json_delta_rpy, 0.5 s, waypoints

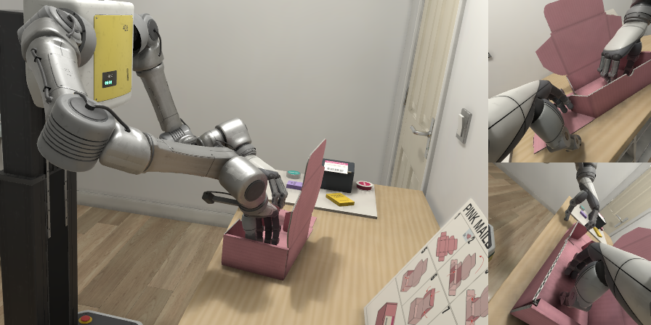R 591 -198 19, 15 0 -99, 13 99 2, 34, tips 14 25 134, 25 76 135, 7 76 135, -11 76 131. L 553 9 40, 11 -30 -95, -95 23 -19, 54, tips 13 -16 134, 24 -85 135, 6 -86 135, -12 -87 131. Base. Camera 753 -1254 559, -19 94 -30, 97 23 9

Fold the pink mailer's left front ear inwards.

{"right": {"position": {"x": -0.8, "y": -0.6, "z": -12.8}, "rotation": {"roll": -0.2, "pitch": 0.2, "yaw": -0.4}, "thumb": {"thumb_x": 0.9, "thumb_y": 3.7, "thumb_z": 0.4}, "index": {"index_x": -0.2, "index_y": 7.5, "index_z": 1.4}, "middle": {"middle_x": 0.0, "middle_y": -0.3, "middle_z": 0.0}}, "left": {"position": {"x": 12.0, "y": -47.8, "z": 7.8}, "rotation": {"roll": 10.8, "pitch": 7.9, "yaw": 7.0}, "grip": 0.53, "thumb": {"thumb_x": -0.1, "thumb_y": -0.4, "thumb_z": 0.0}, "index": {"index_x": 0.1, "index_y": -1.5, "index_z": 0.0}, "middle": {"middle_x": 0.1, "middle_y": 0.4, "middle_z": 0.7}, "ring": {"ring_x": 0.0, "ring_y": -0.5, "ring_z": 0.1}}}
